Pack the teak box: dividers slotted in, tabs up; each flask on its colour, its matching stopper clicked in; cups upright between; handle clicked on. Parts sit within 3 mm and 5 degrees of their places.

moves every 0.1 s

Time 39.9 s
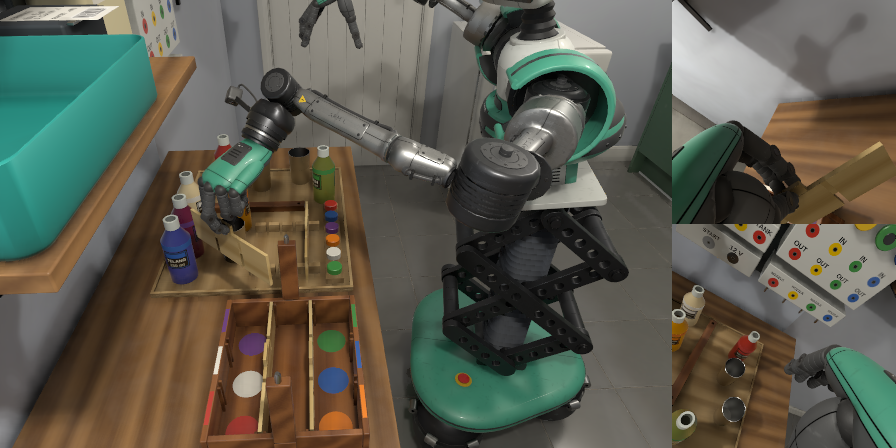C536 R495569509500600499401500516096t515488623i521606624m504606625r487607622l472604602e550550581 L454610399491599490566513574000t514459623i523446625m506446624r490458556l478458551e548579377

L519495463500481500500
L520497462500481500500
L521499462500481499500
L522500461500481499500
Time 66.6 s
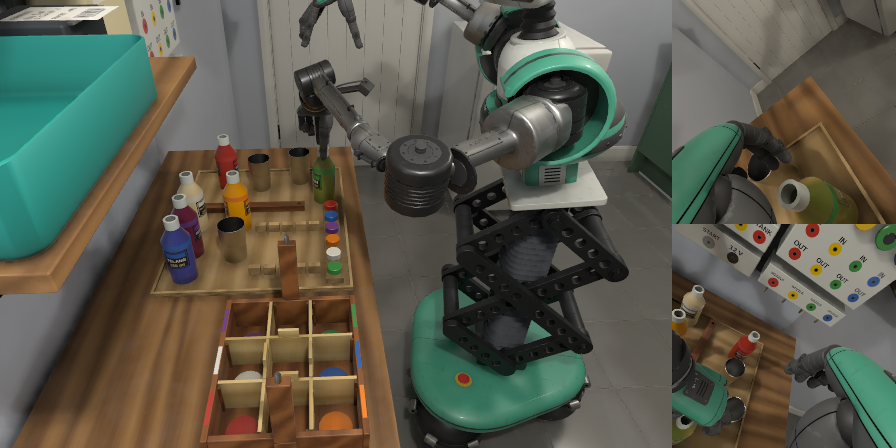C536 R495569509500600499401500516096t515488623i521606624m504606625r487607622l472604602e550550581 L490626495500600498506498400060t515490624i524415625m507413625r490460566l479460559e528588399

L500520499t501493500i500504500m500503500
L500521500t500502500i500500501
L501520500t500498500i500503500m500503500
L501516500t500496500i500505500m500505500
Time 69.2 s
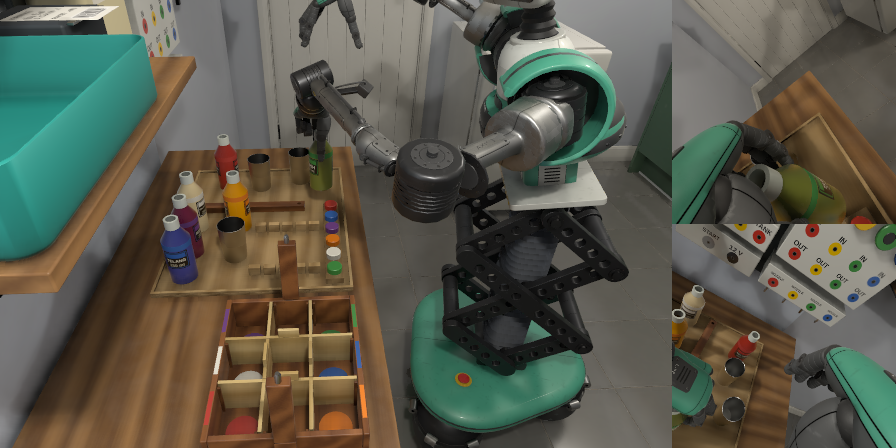C536 R495569509500600499401500516096t515488623i521606624m504606625r487607622l472604602e550550581 L489622486500600498506498400045t515483624i524423625m506423625r490458556l478458551e531588394

L500486452i498514498r500498499
L502490447e528493467
L503492445e531492468
L503493445500499499500e532494472
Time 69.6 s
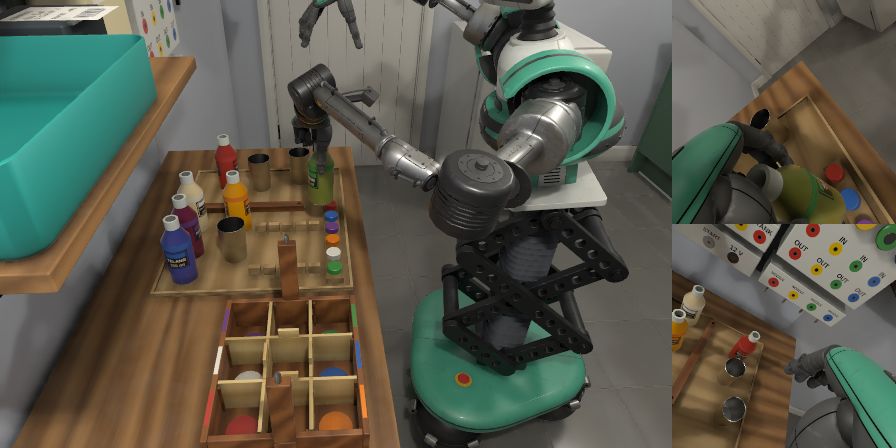C536 R495569509500600499401500516096t515488623i521606624m504606625r487607622l472604602e550550581 L490618463500600499506499400045t515483624i524423625m506423625r490457556l478458551e543585381

L503492445e531494476
L502491445e530492479
L500490445
L499488445
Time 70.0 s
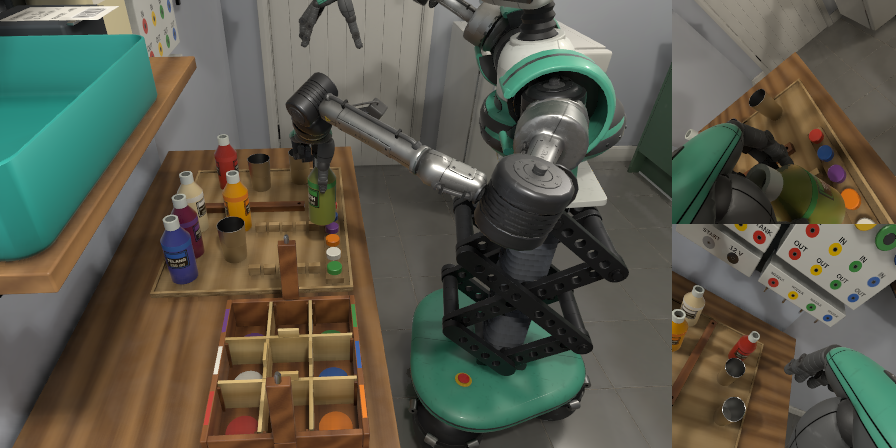C536 R495569509500600499401500516096t515488623i521606624m504606625r487607622l472604602e550550581 L491615440501600499507499400045t515483624i524423625m506423625r490457556l478458551e556582372

L500490445
L502492445
L503495445499500500500
L504497445
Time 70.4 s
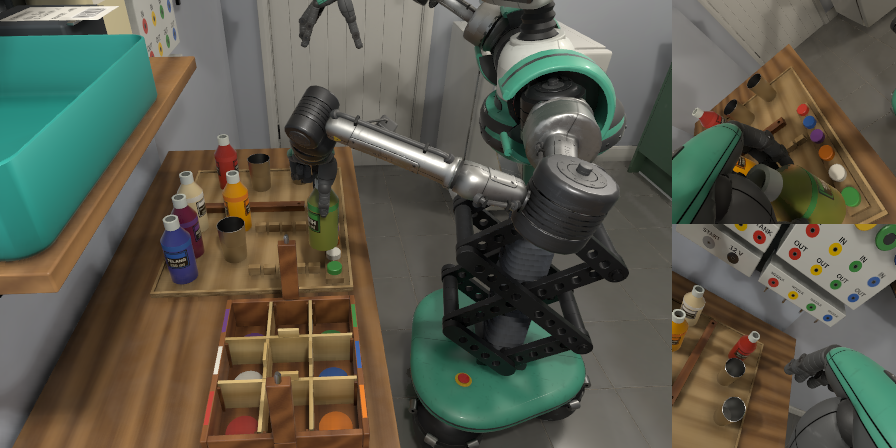C536 R495569509500600499401500516096t515488623i521606624m504606625r487607622l472604602e550550581 L492612419501600499507499400045t515483624i524423625m506423625r490457556l478458551e567580368

L504498445
L504498445
L504499448
L504499453
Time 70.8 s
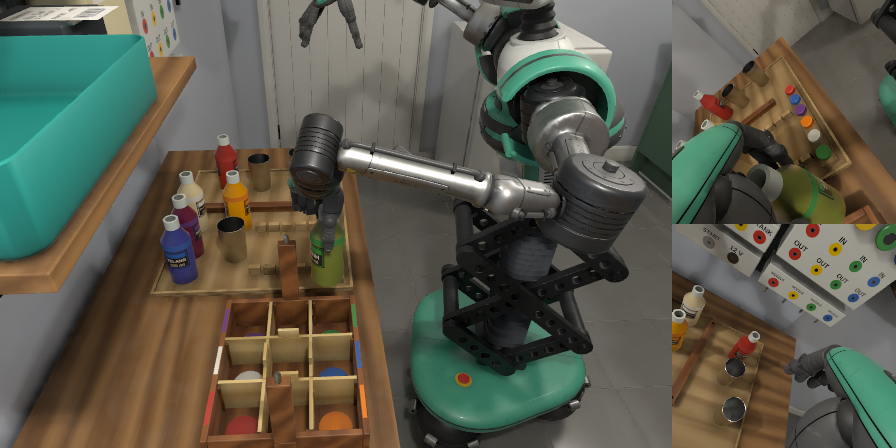C536 R495569509500600499401500516096t515488623i521606624m504606625r487607622l472604602e550550581 L495612393501600500507499400045t515483624i524423625m506423625r490457556l478458551e573579366

L504499461
L503500469
L502503480
L501505490
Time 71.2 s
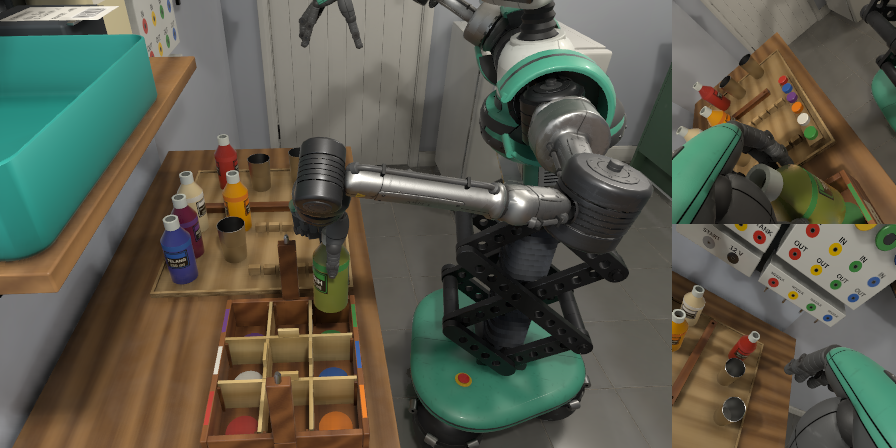C536 R495569509500600499401500516096t515488623i521606624m504606625r487607622l472604602e550550581 L496613382501600499507499400045t515483624i524423625m506423625r490457556l478458551e575578366

L501503496
hold
L500499501
L500499501
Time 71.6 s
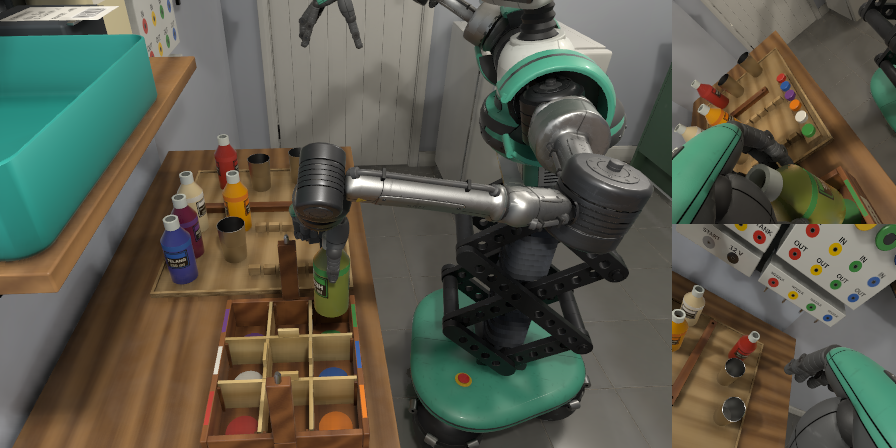C536 R495569509500600499401500516096t515488623i521606624m504606625r487607622l472604602e550550581 L496614380501600499507499400045t515483624i524423625m506423625r490457556l478458551e575578365

hold
hold
L500505501
L500513501
L500519500500500499500
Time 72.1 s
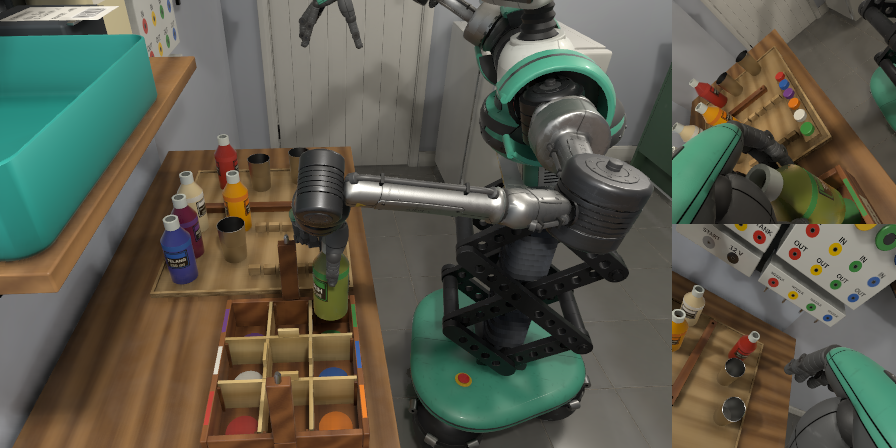C536 R495569509500600499401500516096t515488623i521606624m504606625r487607622l472604602e550550581 L496616381501600499507499400045t515483624i524423625m506423625r490457556l478458551e575578365

L500522500
L500524501
L500525501
L500522500
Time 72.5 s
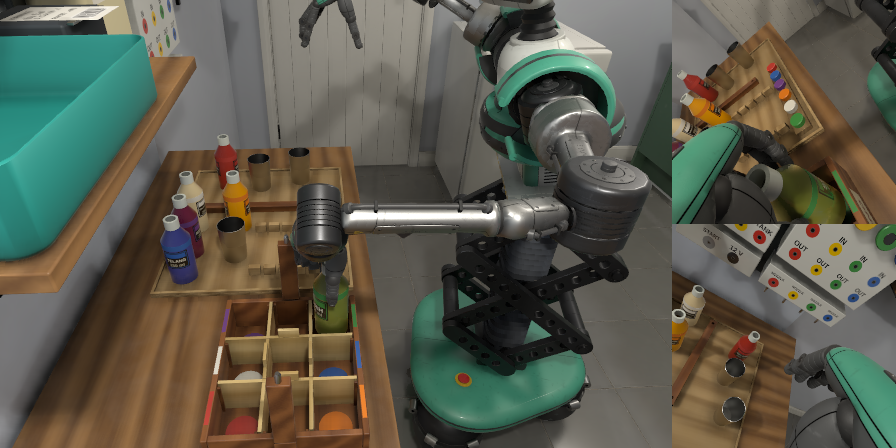C536 R495569509500600499401500516096t515488623i521606624m504606625r487607622l472604602e550550581 L496626381502600499507499400045t515483624i524423625m506423625r490457556l478458551e575579365

L501518500
L501513501
L500510500t501480496i499511498m500509497
L500505500t500493499i499504499m500503499
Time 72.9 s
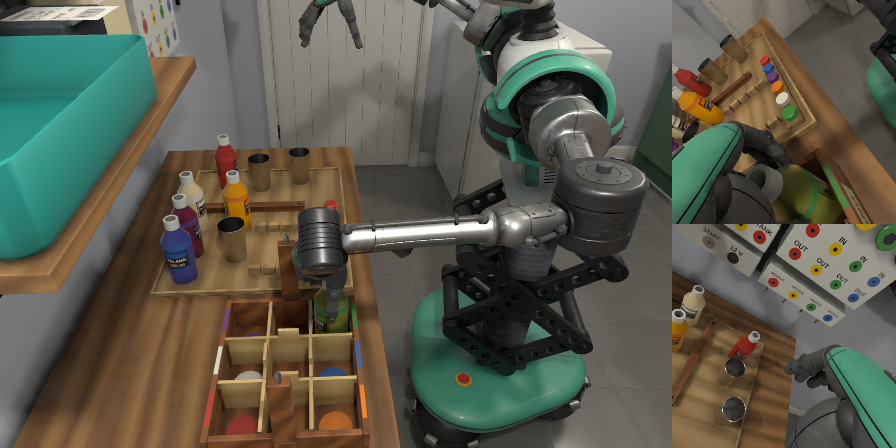C536 R495569509500600499401500516096t515488623i521606624m504606625r487607622l472604602e550550581 L496635381502600499507499400046t515483624i524423625m506423625r490457556l478458551e575579365

Lt500501500i500499500m500499500
Lt500501500i500499500m500499500
Lt500501500i500498500m500498500
Lt500501500i500498500m500498500
Lt501506500i500494500m500494500r500501501l500501501
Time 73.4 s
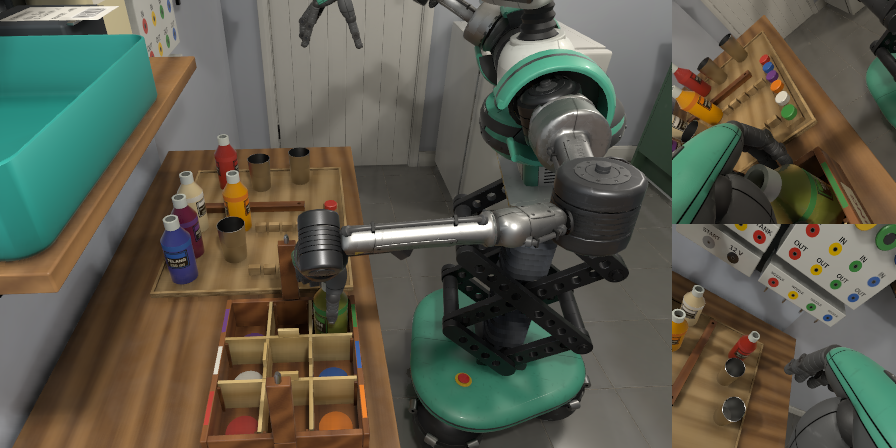C536 R495569509500600499401500516096t515488623i521606624m504606625r487607622l472604602e550550581 L496635381502600499507499400052t515486624i523420625m506420625r490457556l478458551e575579365

Lt501508500i500493500m500493500r500501502
Lt500506500i500496500m500495500r500502506l501502505
Lt500502500r500501504l501501503
Lr500502507l501501506
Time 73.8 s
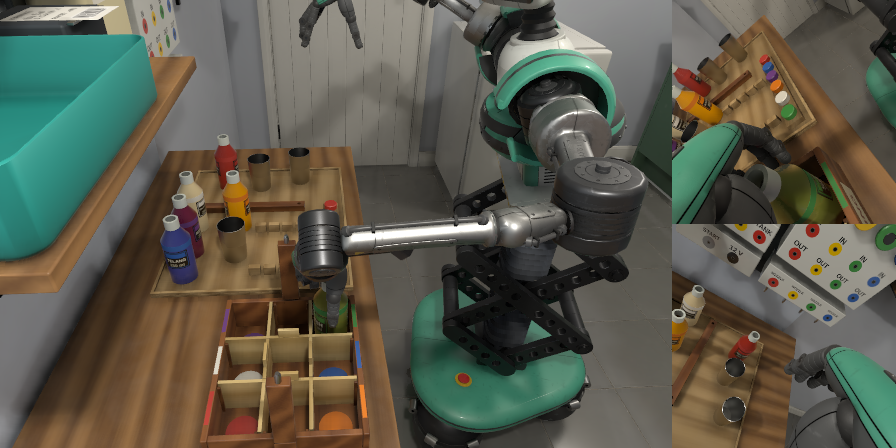C536 R495569509500600499401500516096t515488623i521606624m504606625r487607622l472604602e550550581 L496635381502600499507499400064t515493624i524414625m506414625r490459561l479460555e575579365

Ll500501504
Lr500501505l500501504
Lr500500502l500500502
hold
L500498500
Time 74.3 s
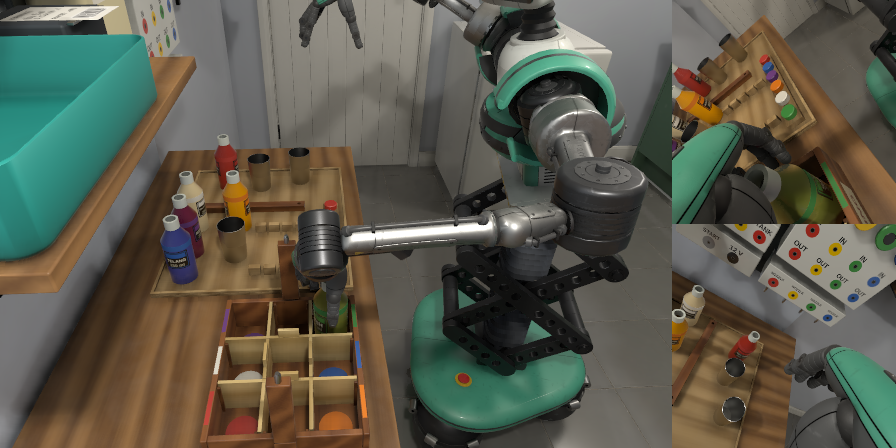C536 R495569509500600499401500516096t515488623i521606624m504606625r487607622l472604602e550550581 L496635381502600499507499400063t515492624i524415625m506414625r490460566l478461559e575579365

L500488500
L501477500
L501470500
L500468501
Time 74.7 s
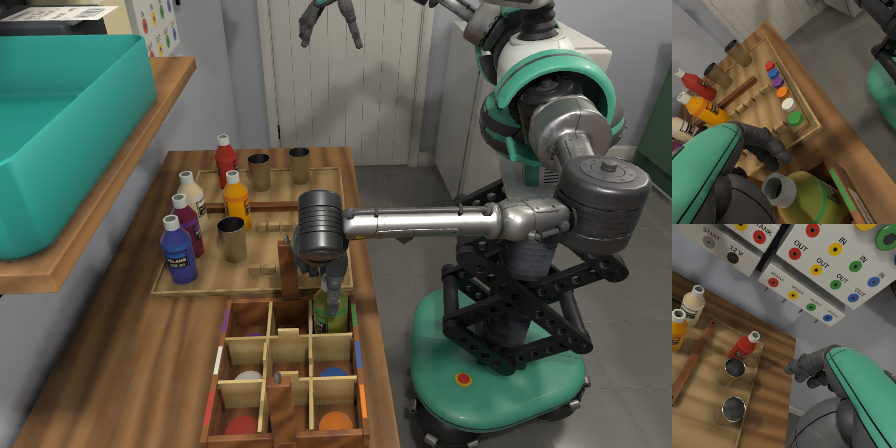C536 R495569509500600499401500516096t515488623i521606624m504606625r487607622l472604602e550550581 L496627381502600499507499400063t515492624i524415625m506414625r490460566l478461559e575579365

L500473502
L499479505500499500500
L497481513
L496482521500499500500
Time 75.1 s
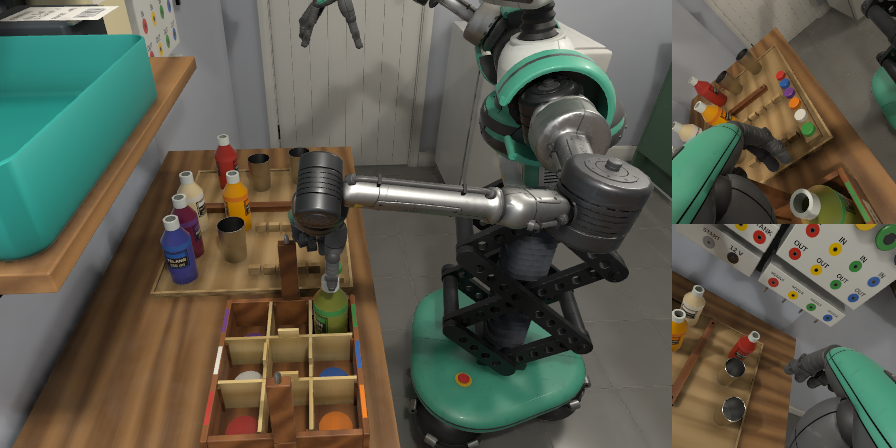C536 R495569509500600499401500516096t515488623i521606624m504606625r487607622l472604602e550550581 L495616383502600499508499400063t515492624i524415625m506414625r490460566l478461559e575578366

L494489528500498500500
L492497533500497500500
L490507541500497500500
L490513547500496501500
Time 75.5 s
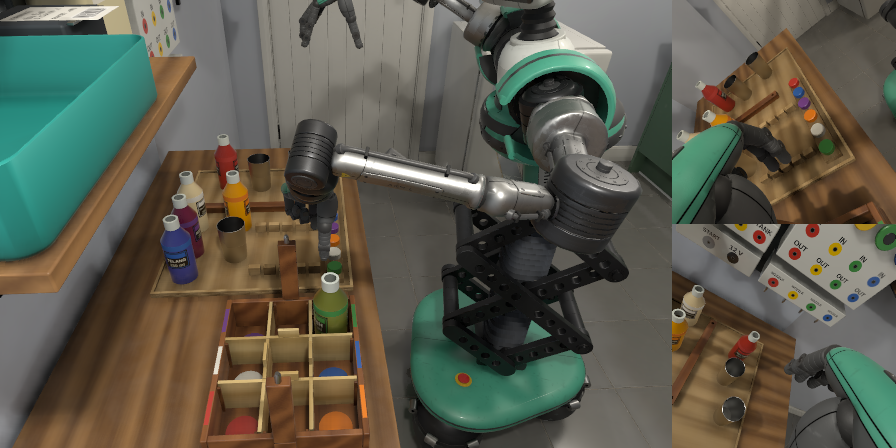C536 R495569509500600499401500516096t515488623i521606624m504606625r487607622l472604602e550550581 L492614395502600498511498401063t515492624i524415625m506414625r490460566l478461559e571579366

L490514550501496501500
L491511553501496501500
L491508554501495500500e482504505
L491505554501495500500e480503508
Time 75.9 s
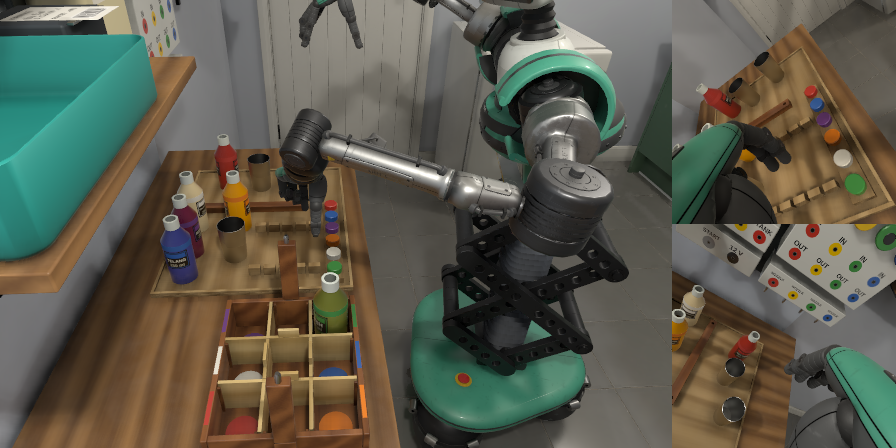C536 R495569509500600499401500516096t515488623i521606624m504606625r487607622l472604602e550550581 L488620417501600499517498401063t515492624i524415625m506414625r490460566l478461559e565582368

L488501554500495501500
L485500554500495501500
L480499551501495501500
L474498548501495501500
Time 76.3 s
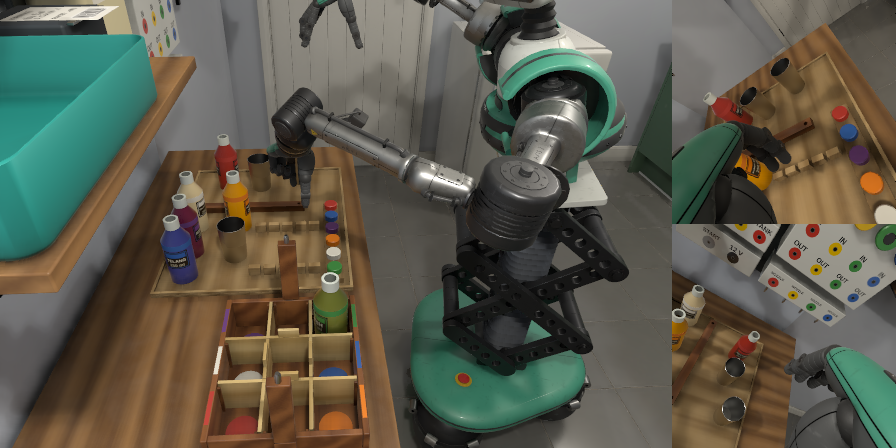C536 R495569509500600499401500516096t515488623i521606624m504606625r487607622l472604602e550550581 L480620443501600499525499403063t515492624i524415625m506414625r490460566l478461559e552584375

L467497543500496501500
L460496537500497501500t500502500i500498500m500498500e462500534
L455497530501497501500
L453497524m500499500
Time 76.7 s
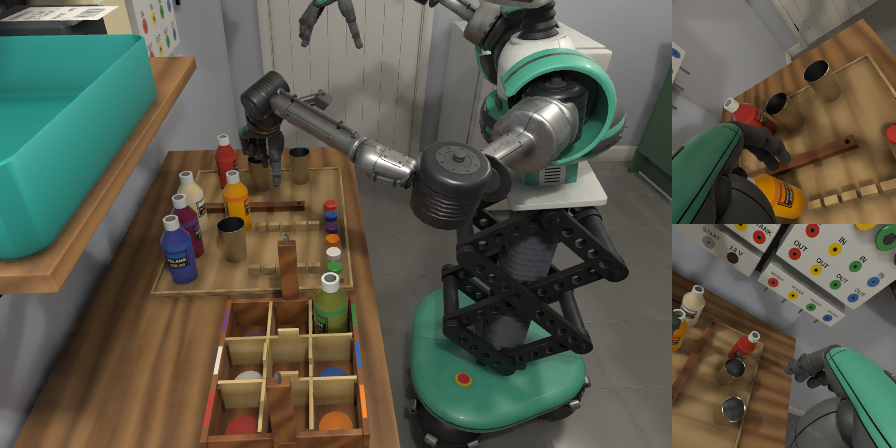C536 R495569509500600499401500516096t515488623i521606624m504606625r487607622l472604602e550550581 L463619459501600499530499405065t515493624i524413625m506413625r490460566l478461559e535585389

L456499518500499501500
L461499513
L469500508
L477501504
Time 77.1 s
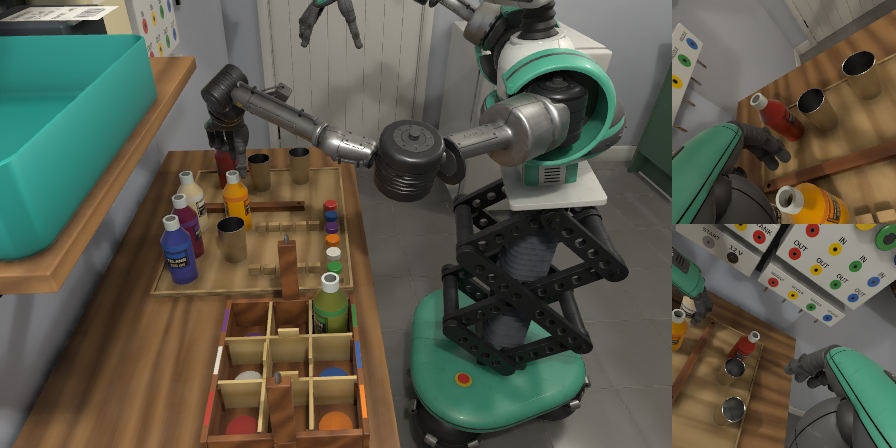C536 R495569509500600499401500516096t515488623i521606624m504606625r487607622l472604602e550550581 L446619465501600499531499405066t515494624i524413625m506412625r490460566l478461559e524585405

L488501500
L496500499
hold
hold
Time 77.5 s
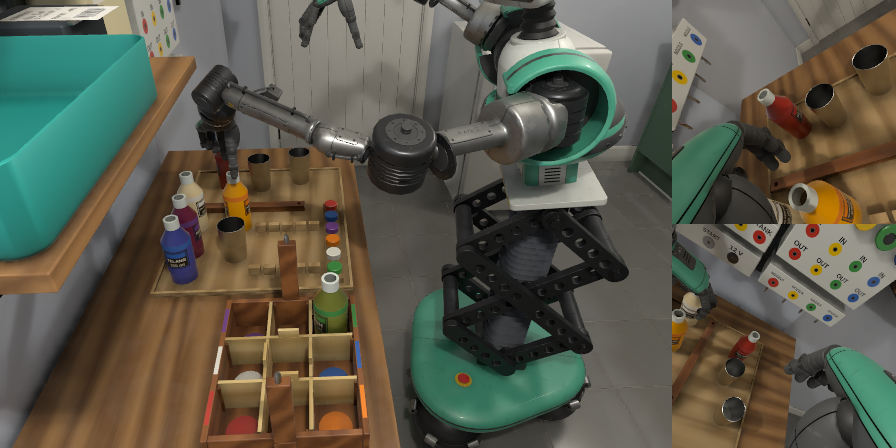C536 R495569509500600499401500516096t515488623i521606624m504606625r487607622l472604602e550550581 L443619465500600499531499405066t515494624i524413625m506412625r490460566l478461559e522584408

L500506500t500497500i500503500m500503500
L499514501t500495500i500502500m500502500
L499521501499500500500t500486500i500506500m500506500r500500498l501500498
L500525500t500497500i500502500m500501500r499500500l501500500e501507498
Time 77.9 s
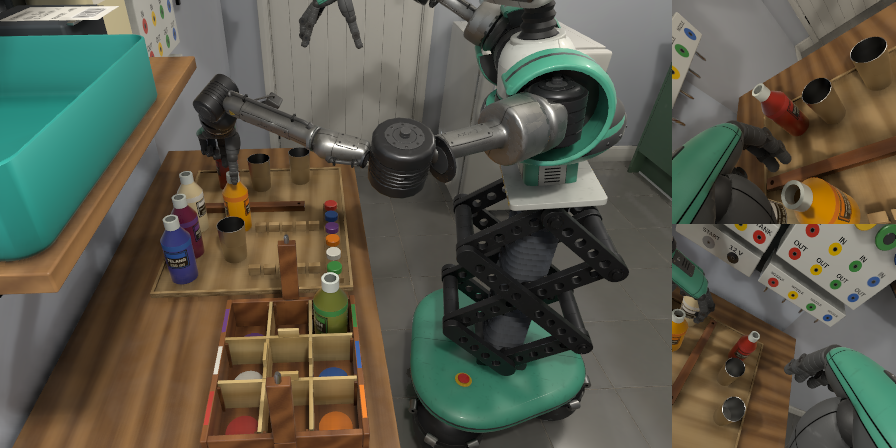C536 R495569509500600499401500516096t515488623i521606624m504606625r487607622l472604602e550550581 L443623466500600499531499405061t515491624i523415625m506414625r490460566l478461559e522587408

L500526500t500502500i500501500m500501500r500500501e501507498
L500525500t499500500i500502500m500502500l500500501
L500520500t500496500i500505500m500505500
L500514500t500495500
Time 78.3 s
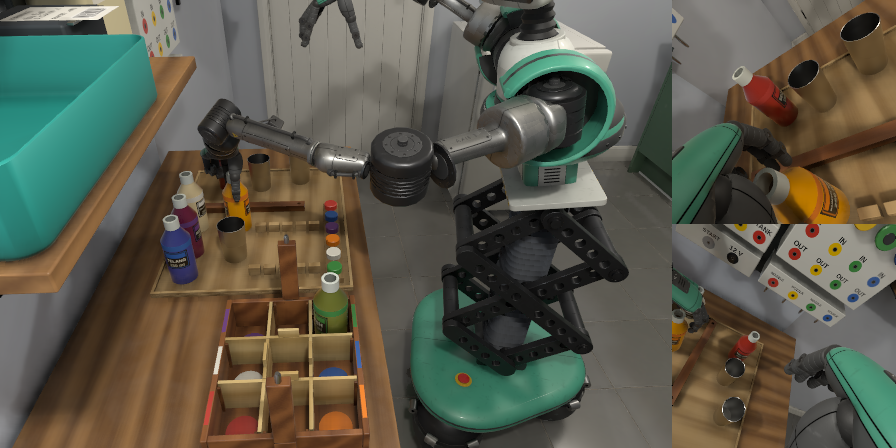C536 R495569509500600499401500516096t515488623i521606624m504606625r487607622l472604602e550550581 L442635466500600498531498405053t515486624i523419625m506418625r490460566l479461559e523590408

L500507500t500496500i500505500m500505500
Lt500501500i500499500m500505500
Li500501500m501500500
Lt501490499i500505500m500503499r500500499l500500499
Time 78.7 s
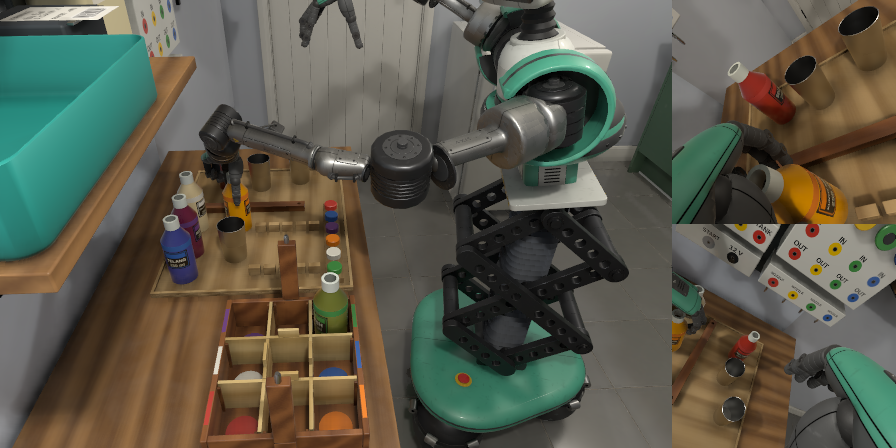C536 R495569509500600499401500516096t515488623i521606624m504606625r487607622l472604602e550550581 L442637466500600498531498405051t515487624i524420625m506422625r490460566l479461559e523591408

Lt501479497i499510499m500508498r500500497l500500497
Lt502472494i499513498m499512497
Lr500500497
Lt502474494i499515498m499513497r500500497l501499498
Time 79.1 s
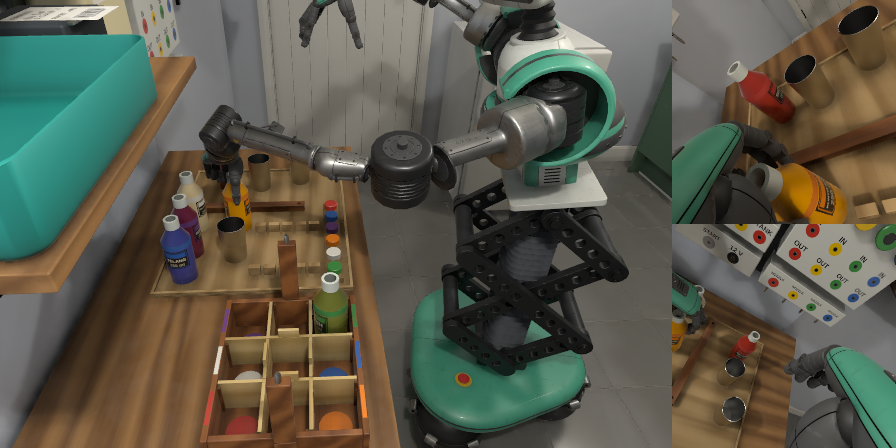C536 R495569509500600499401500516096t515488623i521606624m504606625r487607622l472604602e550550581 L442637465500600498531498405046t515483624i524422625m506423625r490460563l479461557e523591408

L501498500m500513497r500500497l501499498
L503489498r500500497l501499498
L506478496500499500500t502474494r500500497l500500498
L514470488
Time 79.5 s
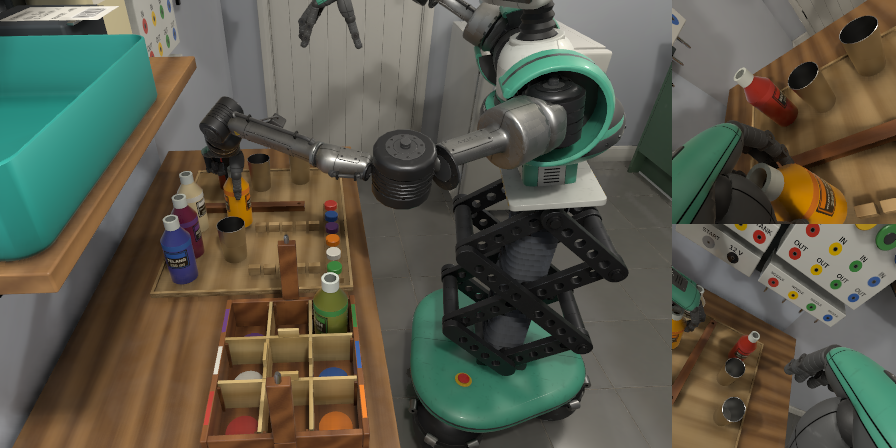C536 R495569509500600499401500516096t515488623i521606624m504606625r487607622l472604602e550550581 L444632464500600498532498405045t515483624i524423626m506423625r490460560l479460554e524590406

L524469481500499500500r500499497l500500498
L531473472500498500500
L535477467500498500500e529491457
L537481462500498500500r499499499l500499499e533491458
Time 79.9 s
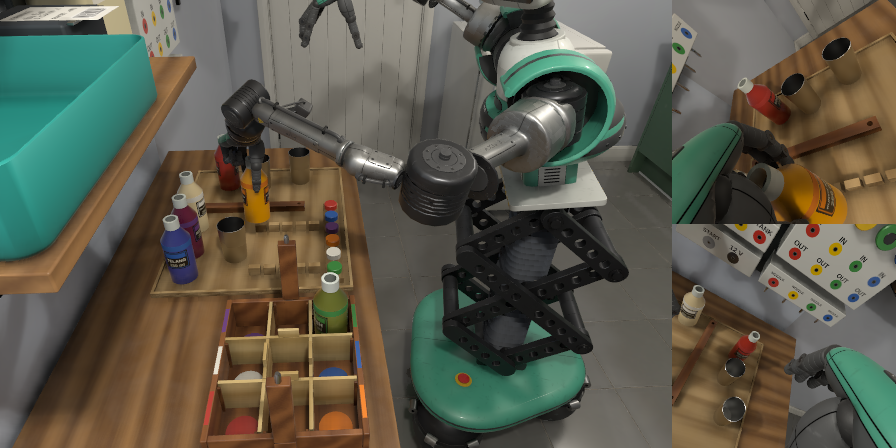C536 R495569509500600499401500516096t515488623i521606624m504606625r487607622l472604602e550550581 L458621452499600498534498406045t515483624i524423626m506423625r490459557l479460552e533586390

L537484460500498499500e537493461
L535487458501497499500e537494466
L533490456500497499500i498514497r500499499l500499499e541493468
L531492455500498499500
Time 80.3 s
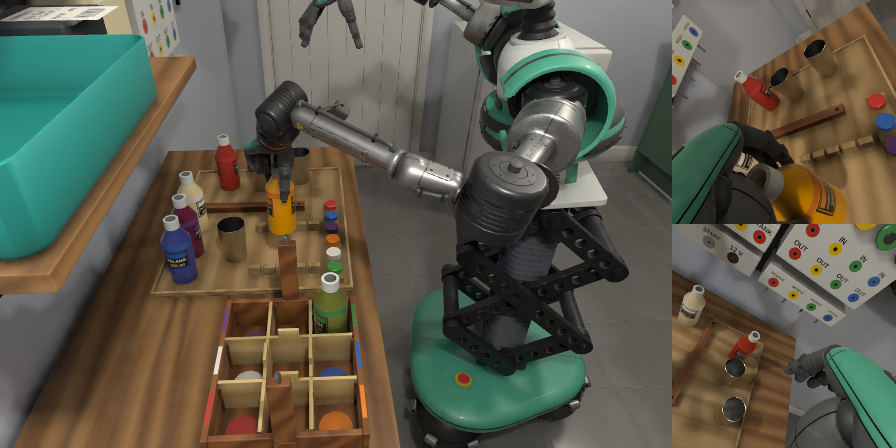C536 R495569509500600499401500516096t515488623i521606624m504606625r487607622l472604602e550550581 L473616434499600498538499408045t515483624i524423626m506423625r490458556l478458551e550583375

L531493454500498499500
L531492454500497499500
L533491455500497499500
L534489457500497500500
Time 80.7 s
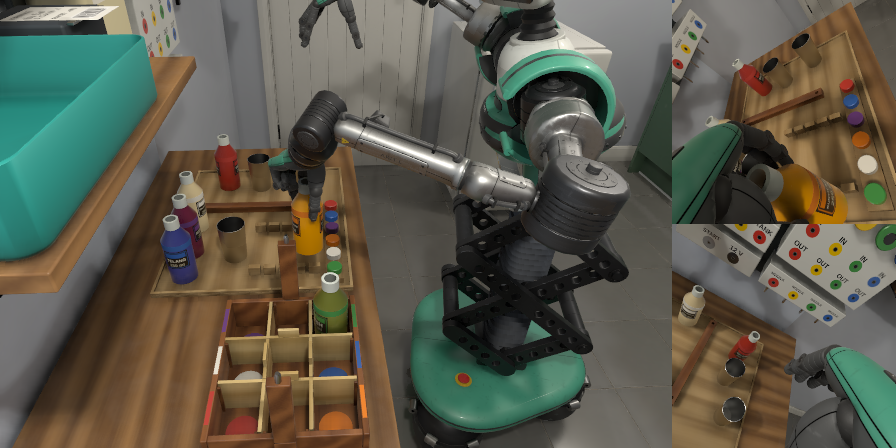C536 R495569509500600499401500516096t515488623i521606624m504606625r487607622l472604602e550550581 L487613416499600499542499409045t515483624i524423625m506423625r490458556l478458551e569580367

L536488458500498500500
L537487460500498499500
L537485461500497499500
L535485460500497499500
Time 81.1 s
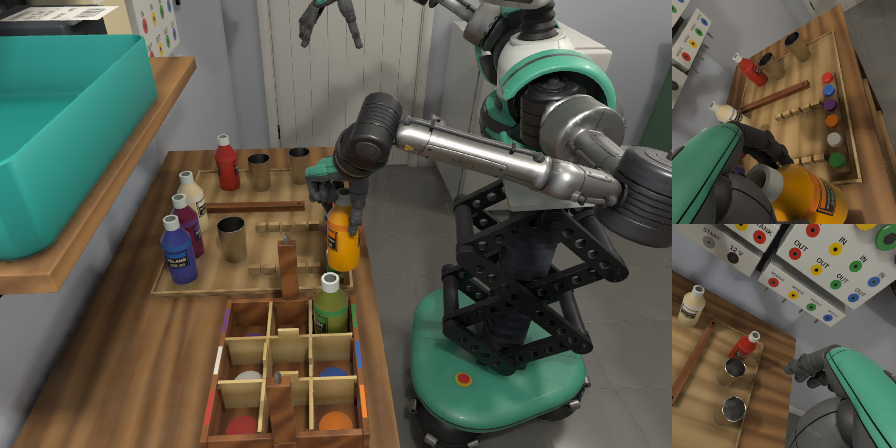C536 R495569509500600499401500516096t515488623i521606624m504606625r487607622l472604602e550550581 L503608399500600499546499411045t515483624i524423625m506423625r490458556l478458551e590575364

L531486457500498500500
L522489453500498500500e524500502
L512494450500498499500e511501501
L500500448500498499500e496502499
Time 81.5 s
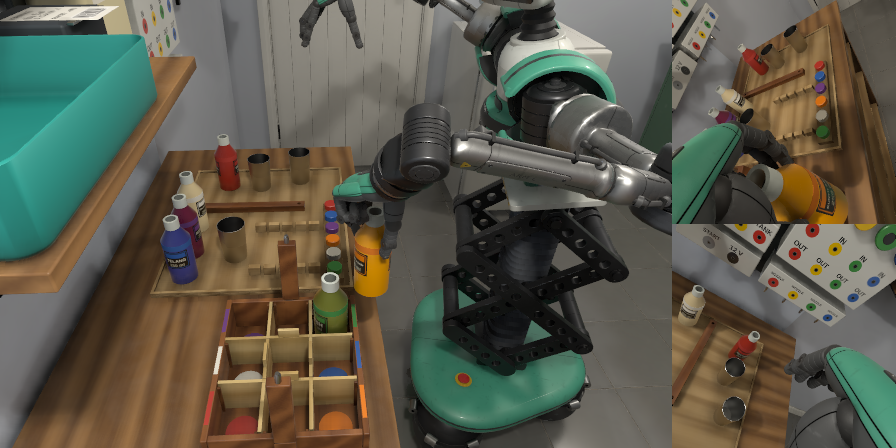C536 R495569509500600499401500516096t515488623i521606624m504606625r487607622l472604602e550550581 L511605379500600499548499412045t515483624i524423625m506423625r490458556l478458551e601574365

L491503447500498499500
L484507447499498500500
L481509449499498500500
L479510453
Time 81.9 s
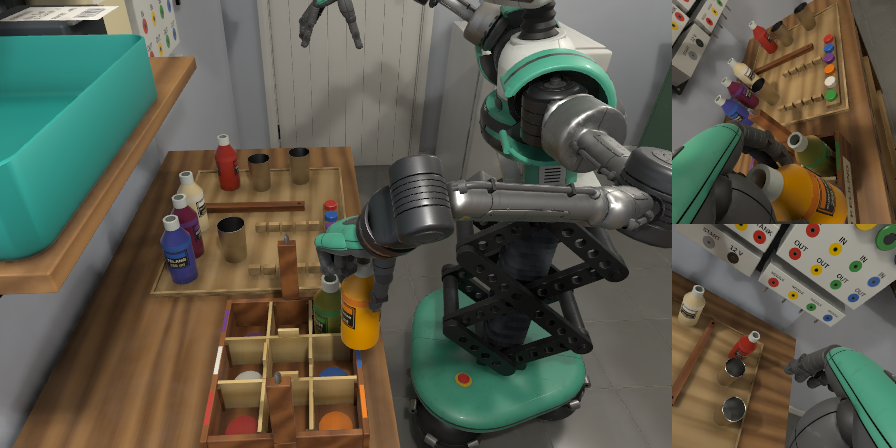C536 R495569509500600499401500516096t515488623i521606624m504606625r487607622l472604602e550550581 L505608357500600499551499414045t515483624i524423625m506423625r490458556l478458551e592575364

L479510458
L482510466
L485508474
L490508484
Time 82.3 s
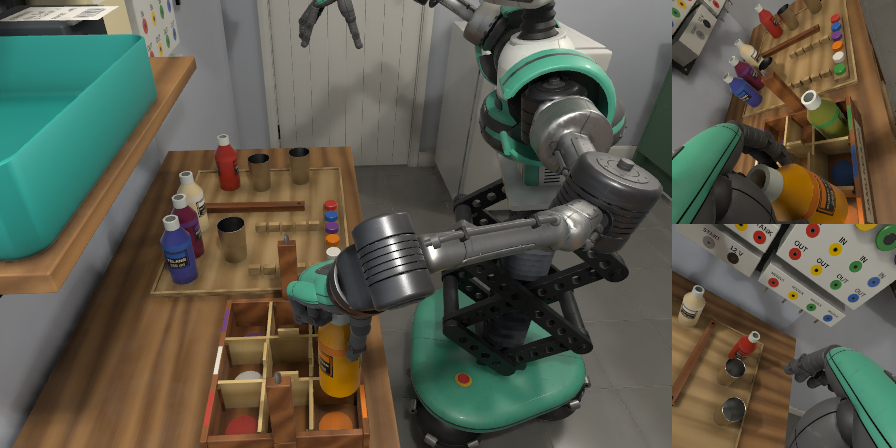C536 R495569509500600499401500516096t515488623i521606624m504606625r487607622l472604602e550550581 L499612343500600499551499414045t515483624i524423625m506423625r490458556l478458551e577578365

L495508492
L498505497
L500501499
hold
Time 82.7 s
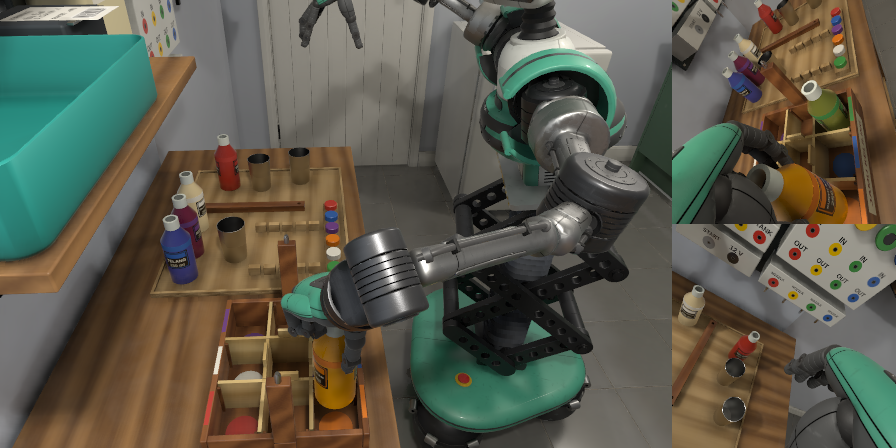C536 R495569509500600499401500516096t515488623i521606624m504606625r487607622l472604602e550550581 L498614342500600499551499414045t515483624i524423625m506423625r490458556l478458551e574578366

hold
L500505500
L500513500
L500519500
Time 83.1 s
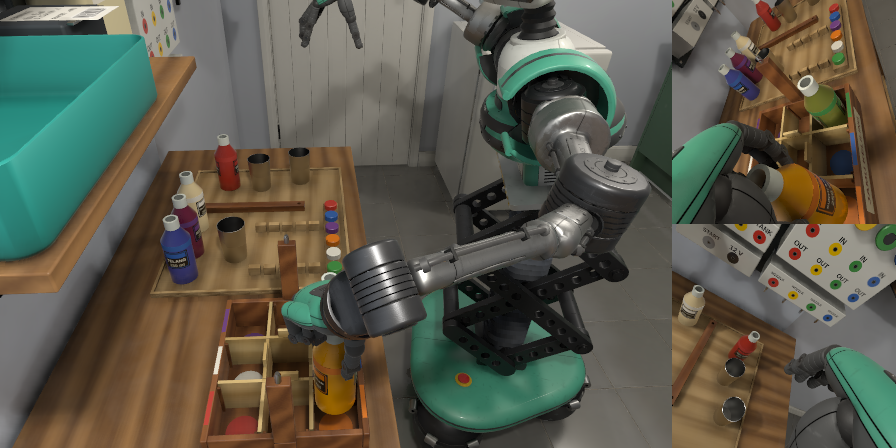C536 R495569509500600499401500516096t515488623i521606624m504606625r487607622l472604602e550550581 L498618342500600499551499414045t515483624i524423625m506423625r490458556l478458551e574578366

L501521500
L501523501
L501524501
L500522501
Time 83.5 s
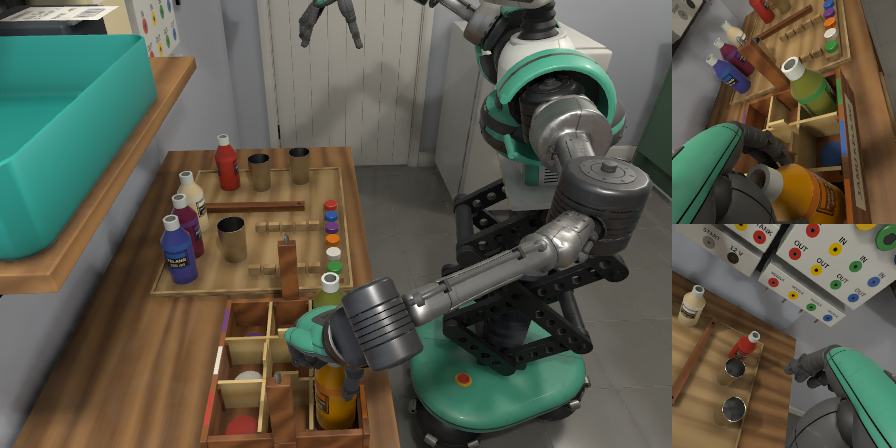C536 R495569509500600499401500516096t515488623i521606624m504606625r487607622l472604602e550550581 L498629342500600499551499414045t515483624i524423625m506423625r490458556l478458551e575579365

L500518500
L500513500
L501509501t502480496i499510498m500509498r500499500
L500504501t501493499i500503499m500503499r500499500
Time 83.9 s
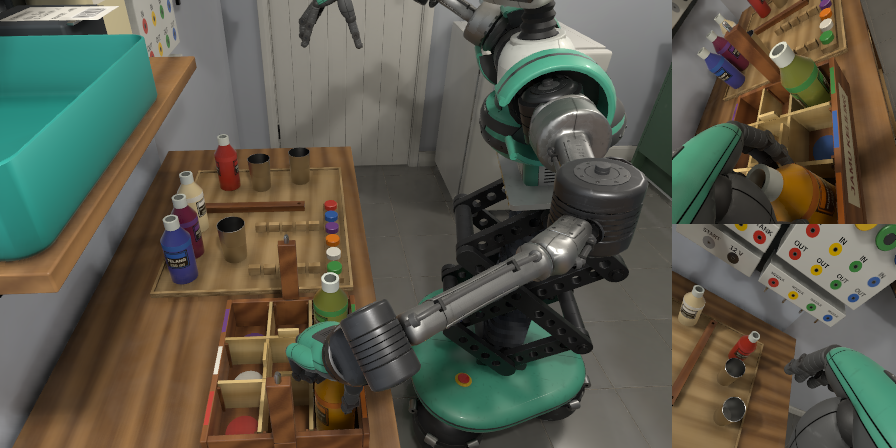C536 R495569509500600499401500516096t515488623i521606624m504606625r487607622l472604602e550550581 L498635342500600499551499414046t515484624i524423625m506423625r490457556l478458551e575579365

Lt500501500i500499500m500499500r500501500
Lt500501500i500499500m500499500r500501500
Lt500502500i500499500m500498500
Lt500502500i500498500m500498500
Lt500506500i500495500m500494500r500500501l500501501
Lt500507500i499492500m500493500r500502503
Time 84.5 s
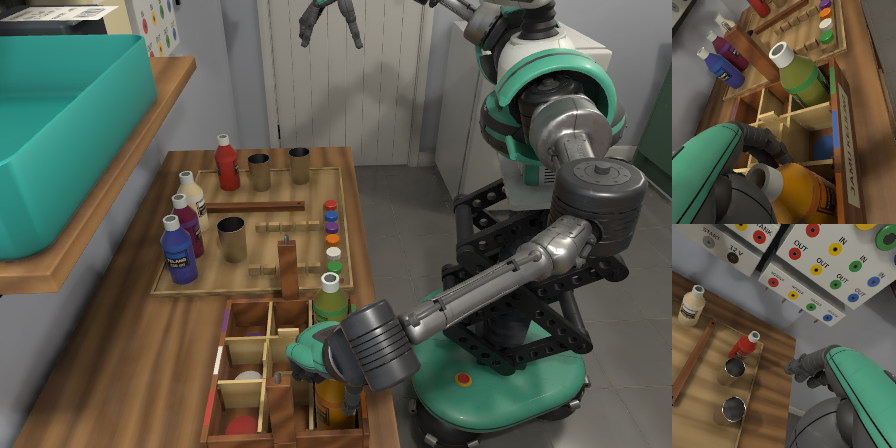C536 R495569509500600499401500516096t515488623i521606624m504606625r487607622l472604602e550550581 L498635342500600499551499414052t515487624i524420625m506420625r490458556l478458551e575580365

Lt500505500i499495500m500495500r500501506l501502505
Lt500502500i500498500r500501504l500501503
Li500501500r500500503l501502506
Lr500500502
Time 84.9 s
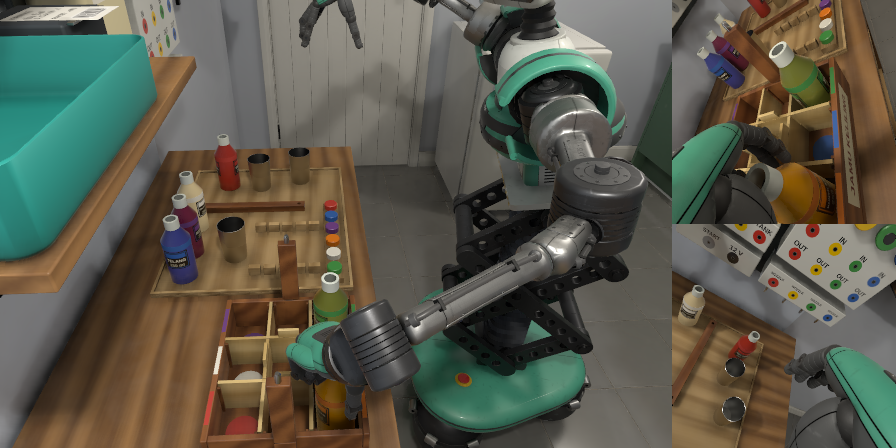C536 R495569509500600499401500516096t515488623i521606624m504606625r487607622l472604602e550550581 L498635342500600499551499414063t515493624i524414625m506414625r490460561l478460555e575580365

Ll501501504
Lr500500502
Lr500500502
L501498500r500500502
L501488500r500500502
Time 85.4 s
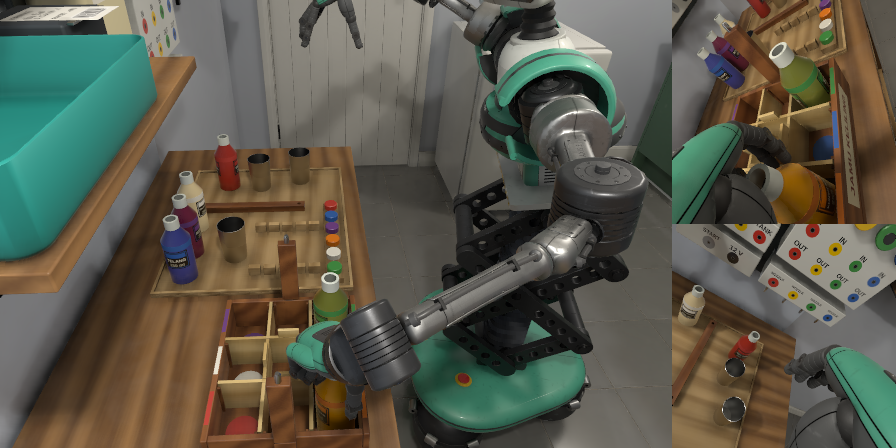C536 R495569509500600499401500516096t515488623i521606624m504606625r487607622l472604602e550550581 L498634342500600499551499414063t515493624i524414625m506414625r490460565l479461559e575579365

L500477500
L500469500
L500466501
L500469504500499500500
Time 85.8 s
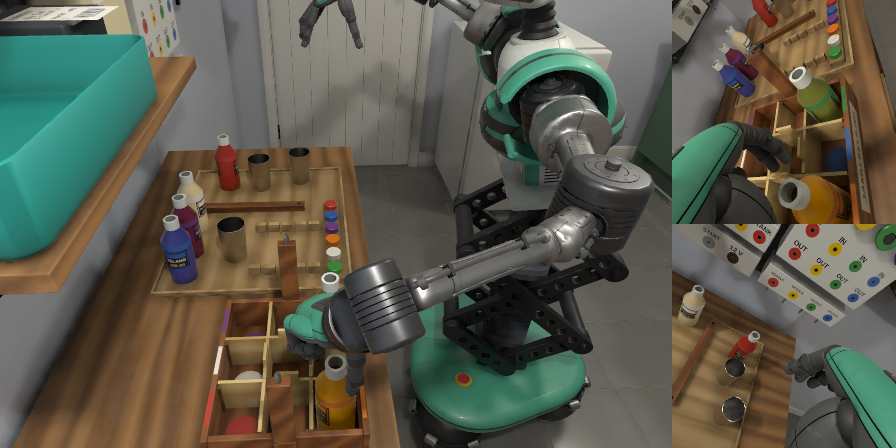C536 R495569509500600499401500516096t515488623i521606624m504606625r487607622l472604602e550550581 L498623342500600499551499414063t515493624i524414625m506414625r490460566l479461559e575578365

L498475508500498500500
L494477518500497500500
L491477528500496500500
L488477537501495500500
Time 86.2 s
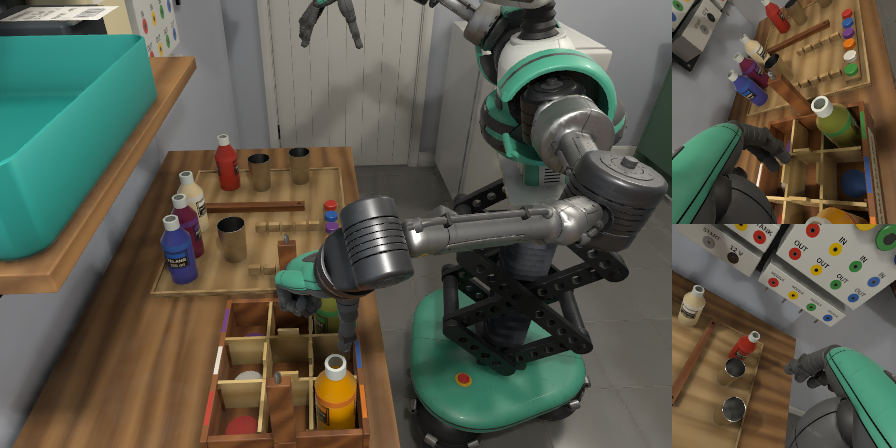C536 R495569509500600499401500516096t515488623i521606624m504606625r487607622l472604602e550550581 L495612349500600498555498416063t515493624i524414625m506414625r490460566l479461559e578577365

L485478544501493500500
L484481548500492500500
L483485549500492500500
L482489550501492500500
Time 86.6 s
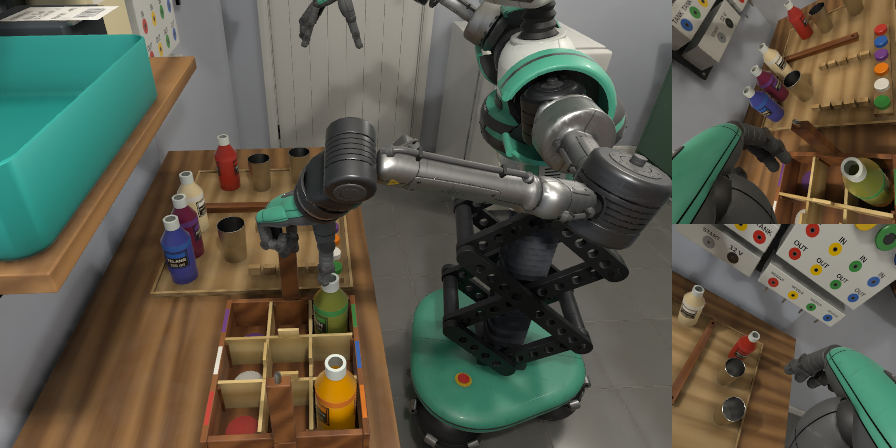C536 R495569509500600499401500516096t515488623i521606624m504606625r487607622l472604602e550550581 L487604371500600498565498424063t515493624i524414625m506414625r490460566l479461559e579576365

L481493551501491500500
L481496551501490500500
L482499551501490501500
L482502551501490501500
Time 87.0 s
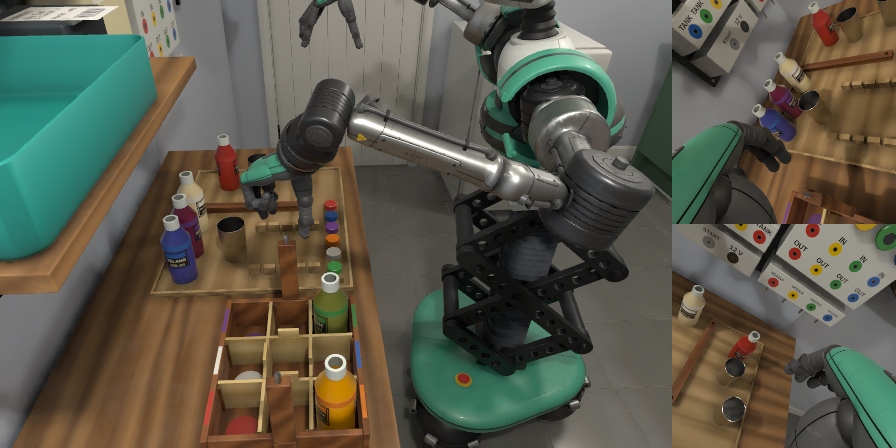C536 R495569509500600499401500516096t515488623i521606624m504606625r487607622l472604602e550550581 L478603393500600498575499434063t515493624i524414625m506414625r490460566l479461559e574577366

L481504551500490500500
L481506551500490500500
L481507550501490500500e473505509
L481507550501491500500e471504512
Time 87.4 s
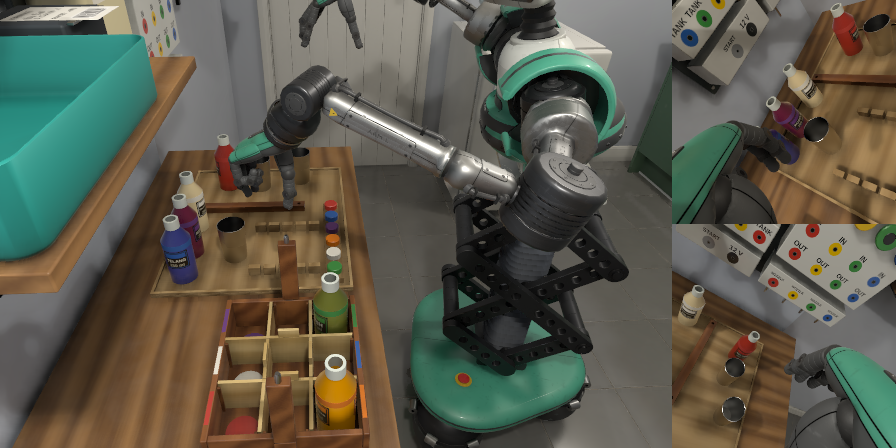C536 R495569509500600499401500516096t515488623i521606624m504606625r487607622l472604602e550550581 L469605415501600499584498446063t515493624i524414625m506414625r490460566l479461559e564580369

L481506551500491501500e469505515
L482506551500490501500e467505518
L482504551501491500500e467504521
L483502551500492500500e464503526
